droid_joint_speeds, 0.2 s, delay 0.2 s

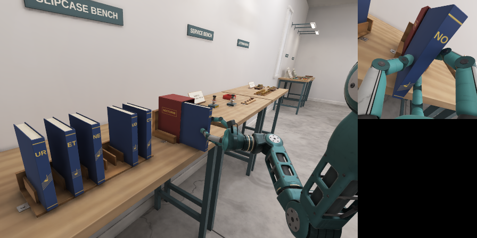R joints 76 5 110 91 -89 24, 393 -349 100, 89 -45 2, -45 -89 -1, 43, tips 0 -16 152, 32 18 154, -32 18 154. Torso joints 580. Base. Camera 336 354 377, 23 -92 -32, -97 -26 5

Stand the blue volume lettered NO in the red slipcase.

[-0.28, 0.22, -0.28, -0.11, 0.26, -0.06, 0.81, 0.000, 0.000, 0.000, 0.000, 0.000, 0.000, 0.000, 0.000, 0.000, 0.000, 0.000, 0.000, 0.00]
